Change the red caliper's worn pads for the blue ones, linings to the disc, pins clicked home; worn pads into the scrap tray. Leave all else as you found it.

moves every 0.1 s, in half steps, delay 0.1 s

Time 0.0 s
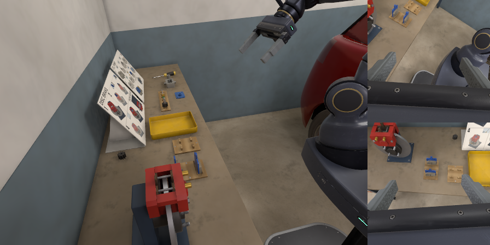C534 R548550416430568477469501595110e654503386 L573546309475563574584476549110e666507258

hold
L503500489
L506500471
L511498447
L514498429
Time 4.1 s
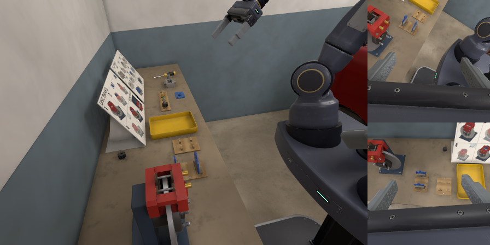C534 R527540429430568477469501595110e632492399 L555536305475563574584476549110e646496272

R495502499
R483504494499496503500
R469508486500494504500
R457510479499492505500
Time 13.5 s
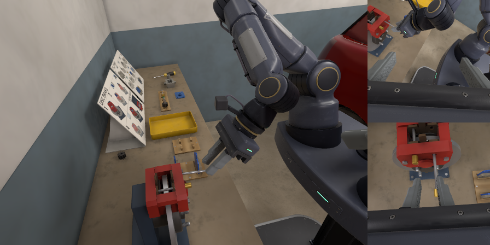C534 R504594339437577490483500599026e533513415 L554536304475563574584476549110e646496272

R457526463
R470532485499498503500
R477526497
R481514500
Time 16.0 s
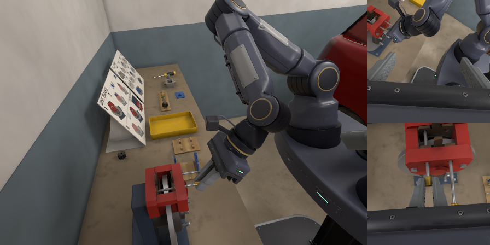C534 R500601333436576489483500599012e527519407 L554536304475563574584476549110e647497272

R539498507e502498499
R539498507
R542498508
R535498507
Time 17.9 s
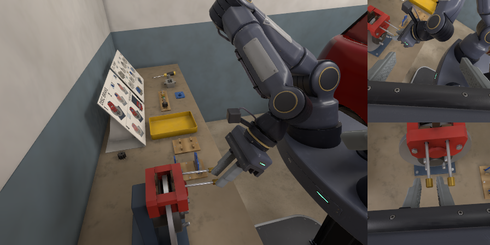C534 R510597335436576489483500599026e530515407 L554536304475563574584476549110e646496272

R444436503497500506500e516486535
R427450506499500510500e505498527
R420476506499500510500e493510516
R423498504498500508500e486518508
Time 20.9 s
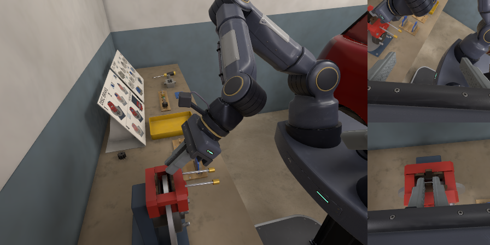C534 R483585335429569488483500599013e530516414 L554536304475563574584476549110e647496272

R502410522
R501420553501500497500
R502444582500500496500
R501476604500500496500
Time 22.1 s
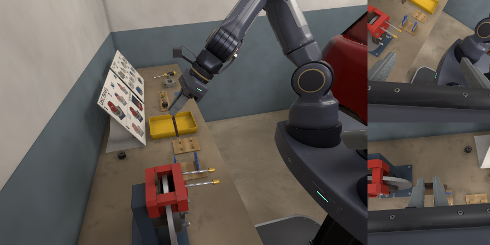C534 R483579386436576488482500598013e565501446 L554536305475563574584476549110e646496272

R503544603501500495500e538502524
R502542601502500496500e530508527
R503544603501500495500
R503544600501500495500
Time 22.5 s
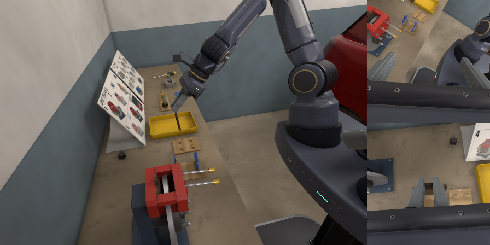C534 R483589407438578489483500598013e573501450 L554536305475563574584476549110e646496272

R503542600501500495500
R503544603
R502544598500500496500
R502546601501500495500
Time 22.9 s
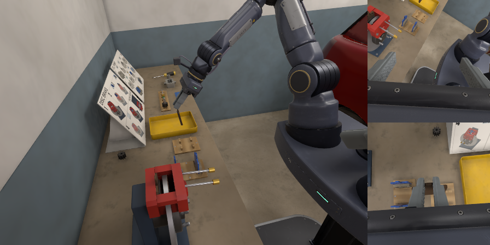C534 R483599429441580490483500598013e576506458 L554536305475563574584476549110e646496272

R502544598501500495500e520564565
R502544598502500496500
R503546600501500495500
R502546598501500495500
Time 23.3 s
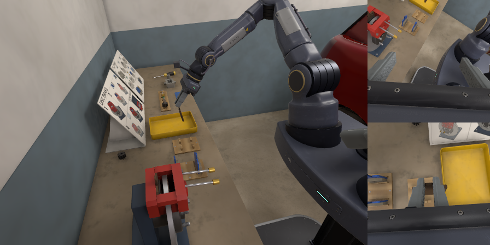C534 R483609449444583490482500598013e580519471 L554536305475563574584476549110e646496272

R502546598501500495500
R502546598
R503546596502500496500
R503546596501500495500
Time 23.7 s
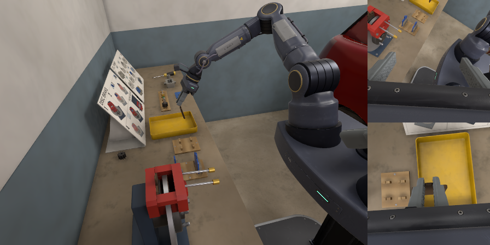C534 R483619471447585490482500598013e584534481 L554536305475563574584476549110e646496272

R502542590501500495500
R502532571
R501522548
R502508522502500499500
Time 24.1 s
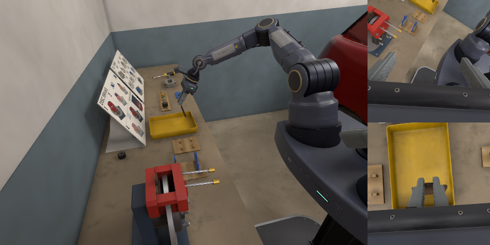C534 R483628488450586491482500598013e585548485 L554536305475563574584476549110e646496272

hold
hold
hold
hold
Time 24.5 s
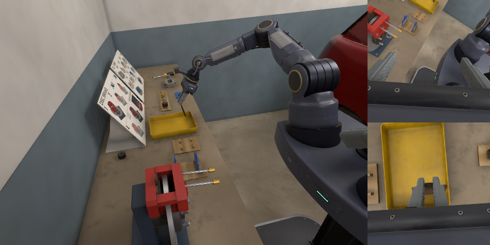C534 R483629489451586491482500598013e585549486 L554536305475563574584476549110e646496272

hold
R501496497
hold
R501496497
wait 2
R502518499
R502540499
R502552499
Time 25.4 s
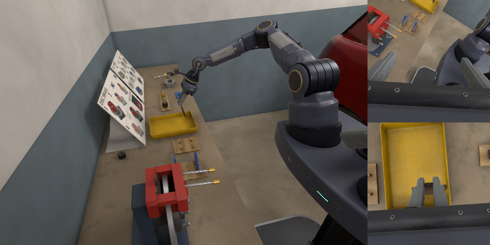C534 R483631489451587491482500598013e585550486 L554536305475563574584476549110e646496272

R497546499
R486536496500498500500
R471526494
R467524492
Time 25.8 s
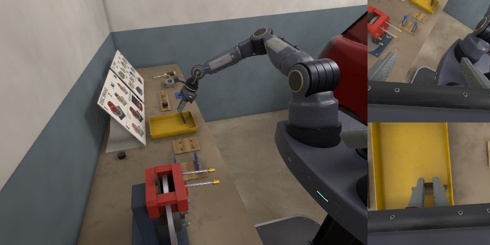C534 R481640489451586491481500598014e582557487 L554536305475563574584476549110e646496272

R464534491
R470542492
R474544495
R481540495
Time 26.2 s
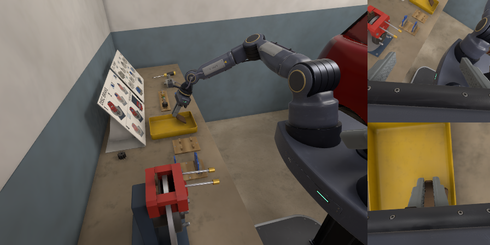C534 R474647488451587491481500598014e574562485 L554536305475563574584476549110e646496272

R485534495498502501512
R494520497
R499508498500500500500
hold
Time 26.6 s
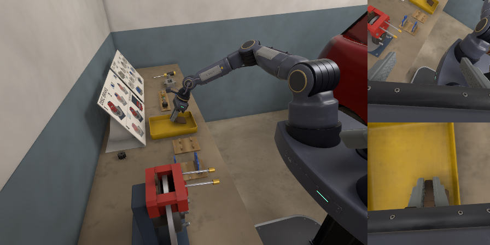C534 R471652487451587490482500598015e570568484 L554536305475563574584476549110e646496272

R502498499
hold
hold
hold
R502474499
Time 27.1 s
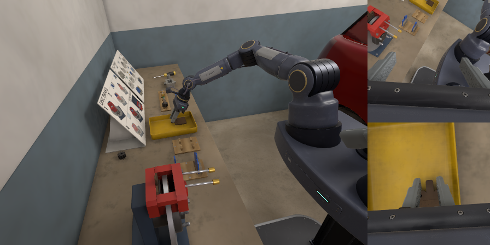C534 R471653487451587490481500598026e570568484 L554536305475563574584476549110e646496272

R501448495
R503424473499500503500
R503418447
R504422424500500504500
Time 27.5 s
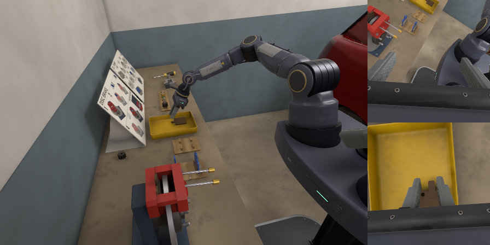C534 R471644485450586490481500598026e572562485 L554536305475563574584476549110e646496272

R503430407499500505500
R506442399499500505500
R506446396499500505500
R506450396499500505500
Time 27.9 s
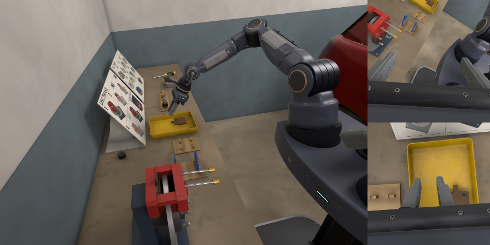C534 R471629467447585490482500598026e572545482 L554536305475563574584476549110e646496272

R506452396499500505500
R505454395499500505500
R504452393499500505500e473434451
R506454396499502505500e477446453
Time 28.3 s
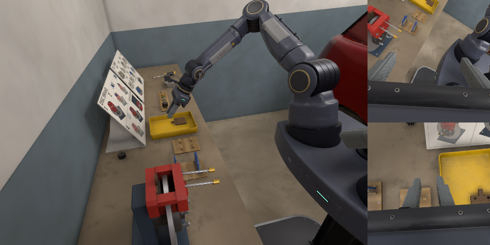C534 R472619445444582490482500598026e567528473 L554536305475563574584476549110e646496272

R505454395499502505500e478454455
R506454396499500505500
R505454395499500505500
R506454396498500504500
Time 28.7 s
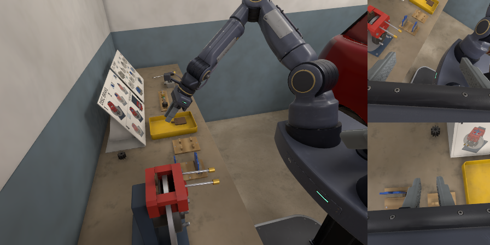C534 R473610423441580490482500598026e562518463 L554536305475563574584476549110e646496272

R504452393499500505500
R505454395499500505500e468492470
R507454394499500505500e464496470
R506454396499500505500e461498465
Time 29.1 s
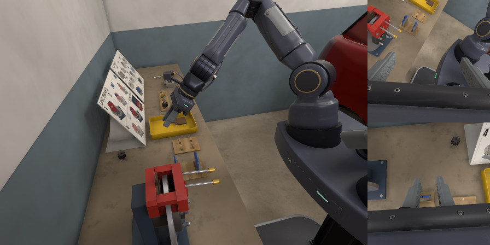C534 R474601401438578489482500598026e556514456 L554536305475563574584476549110e646496272

R505454395499500505500
R506454396499502505500
R505452395499500505500
R505454395499500505500
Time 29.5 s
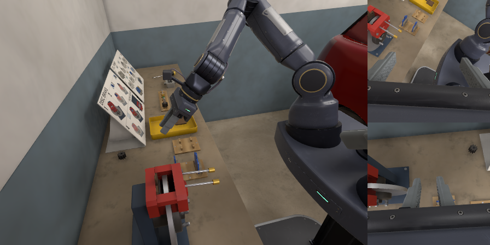C534 R474591379435575489483500599026e548513447 L554536305475563574584476549110e646496272

R506458396499500505500e451508441
R507464394499500505500e450512434
R506474392499500505500e448516424
R506496396499500505500e448522417
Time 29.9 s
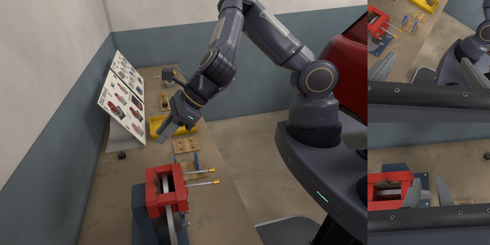C534 R475583357432573488483500599026e538514434 L554536305475563574584476549110e646496272

R507516401499500505500e450528416
R505524425499500505500e461528430
R506520448
R505510476499500503500
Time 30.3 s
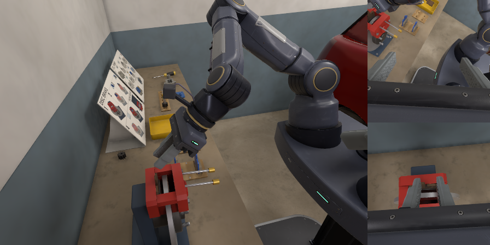C534 R476585337430570488483500599026e528519418 L554536304475563574584476549110e647496272

hold
R501500502
hold
hold
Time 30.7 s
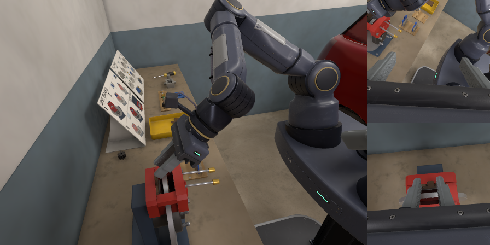C534 R476586333429569488483500599026e526521414 L554536304475563574584476549110e647496272

hold
R502498503
hold
R502500503
R502500503
hold
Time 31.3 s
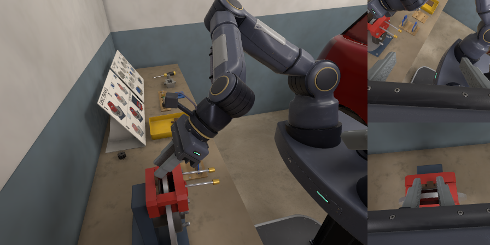C534 R476586334429569488483500599026e526521415 L554536304475563574584476549110e647496272

hold
R491516501
R483534498
R483540498
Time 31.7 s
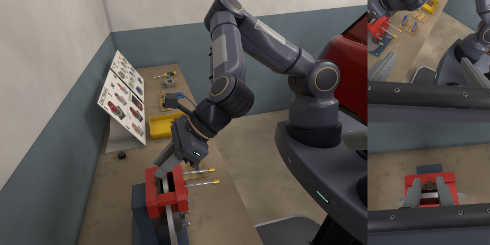C534 R476587334429569488483500599026e526521415 L554536304475563574584476549110e647496272

R490530499
R497516502
hold
hold
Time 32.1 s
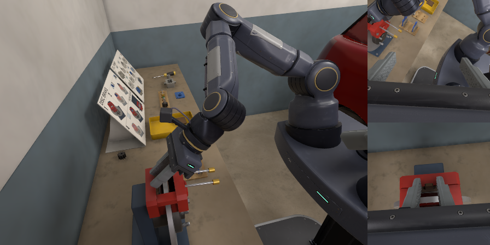C534 R473594333429569488483500599026e523525413 L554536304475563574584476549110e647496272

R503498501500500500474
hold
hold
hold
hold
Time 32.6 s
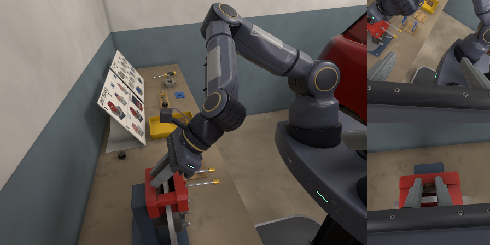C534 R473594333429569488483500599015e523525413 L554536304475563574584476549110e647496272

hold
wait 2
R501476502
R501452502
R503432501
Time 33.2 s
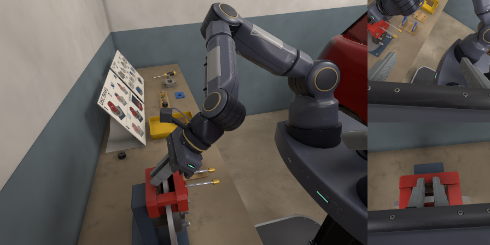C534 R473593334429570488483500599013e524524413 L554536304475563574584476549110e647496272

R502422503e522472513
R503410512e528468523
R504406530500500500500
R507424563501500497500
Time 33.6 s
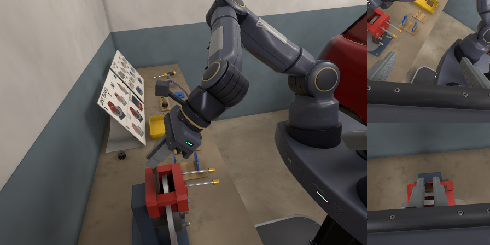C534 R473577334429570488483500599013e529518416 L554536304475563574584476549110e647497272

R510452592501500495500
R511486610501500495500
R513512616501500495500e560482586
R513532613501500495500e558490579
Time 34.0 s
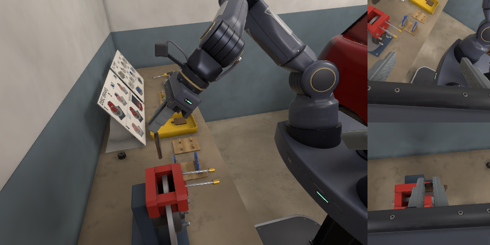C534 R474567351431572488483500599013e540510431 L554536304475563574584476549110e647496272

R512540611500500493500e561492571
R513542608500500493500
R513542608501500495500
R513542608501500495500
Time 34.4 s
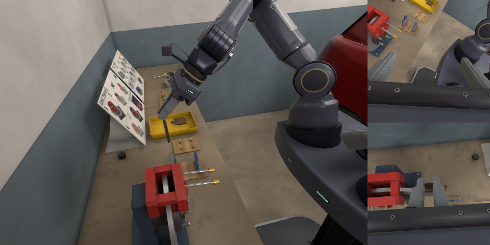C534 R477574374435575488483501598013e553508446 L554536305475563574584476549110e646496272

R512542607503500494500e558496540
R513544608503500494500e555502537
R513544608501500495500e551504535
R513542608501500495500
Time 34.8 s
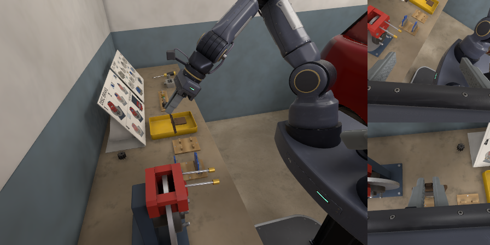C534 R479584397438578489482500598013e566507454 L554536305475563574584476549110e646496272

R513544608501500495500
R514546606501500495500
R513548604501500495500
R512552602500500493500e526548552
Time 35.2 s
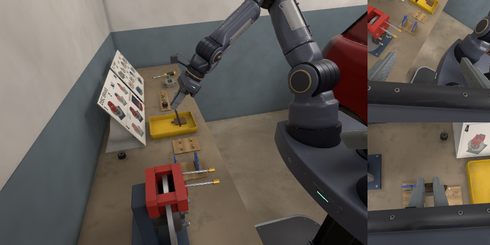C534 R482595422442581489482500598013e576511463 L554536305475563574584476549110e646496272

R512556600500500493500
R512560595501500495500
R512564595503500494500
R512566595
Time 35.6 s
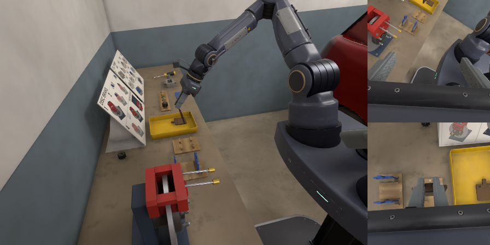C534 R484606440445583490482500598013e580520472 L554536305475563574584476549110e646496272

R512568595501500495500
R512566591501500495500
R510562584501500495500
R508550569501500495500
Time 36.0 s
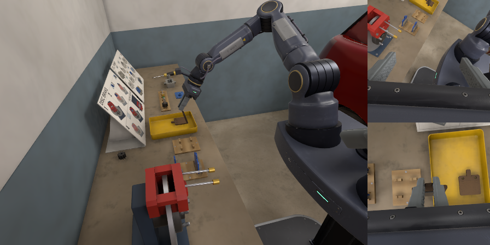C534 R486620460449585490482500598013e584534480 L554536305475563574584476549110e646496272

R507532547
R504516523
R504504507
hold
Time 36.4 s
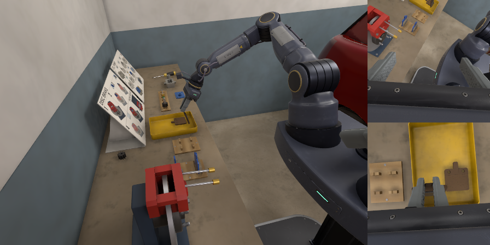C534 R487629471451587490481500598013e585543484 L554536305475563574584476549110e646496272

hold
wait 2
R500496496
hold
R501496497
